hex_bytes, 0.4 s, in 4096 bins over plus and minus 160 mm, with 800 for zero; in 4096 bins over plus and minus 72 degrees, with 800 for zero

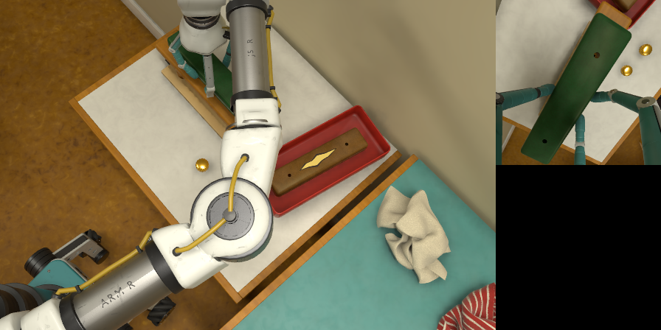R -52 862 483, 0 100 0, -75 0 -66, 50, tips 0 -46 199, 20 15 197, -19 14 197. Camera 1018, 3 94 33, 100 -3 0

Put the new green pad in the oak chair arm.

7F9809828800800800CCA800800800800800800800800800
